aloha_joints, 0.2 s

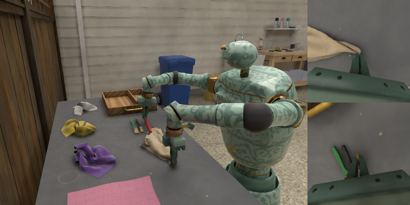R joints 99 69 -78 108 117 -107 -11, 538 -362 43, 14 0 -99, -99 10 -14, 7. L joints 124 27 -110 95 130 -91 91, 559 117 41, 0 0 -100, 1 100 0, 2. Torso joints 164. Base. Camera 886 816 563, -31 -89 -33, -94 33 0
[2.158, 0.467, -1.923, 1.660, 2.277, -1.594, 1.584, 0.02, 1.730, 1.199, -1.360, 1.894, 2.051, -1.873, -0.192, 0.06, 0.164, 0.000, 0.000, 0.000]

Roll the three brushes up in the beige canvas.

[2.158, 0.467, -1.923, 1.660, 2.277, -1.594, 1.584, 0.03, 1.731, 1.199, -1.359, 1.893, 2.053, -1.875, -0.197, 0.04, 0.164, 0.000, 0.000, 0.000]
